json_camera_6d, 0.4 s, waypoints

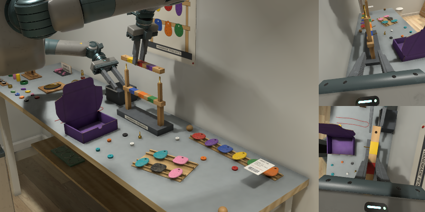R -90 -194 1817, -15 81 56, 77 -26 58, 25. L -186 -96 1990, 57 71 -41, -76 27 -59, 42. Base. Camera 826, -2 -92 -40
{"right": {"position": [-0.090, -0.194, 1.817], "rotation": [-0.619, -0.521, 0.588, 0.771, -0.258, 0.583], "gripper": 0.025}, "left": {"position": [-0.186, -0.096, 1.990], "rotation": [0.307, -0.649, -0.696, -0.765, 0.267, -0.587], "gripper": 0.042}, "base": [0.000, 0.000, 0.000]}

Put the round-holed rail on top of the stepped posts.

{"right": {"position": [-0.089, -0.183, 1.823], "rotation": [-0.620, -0.521, 0.586, 0.770, -0.264, 0.580], "gripper": 0.015}, "left": {"position": [-0.186, -0.096, 1.990], "rotation": [0.307, -0.649, -0.696, -0.765, 0.267, -0.586], "gripper": 0.042}, "base": [0.000, 0.000, 0.000]}
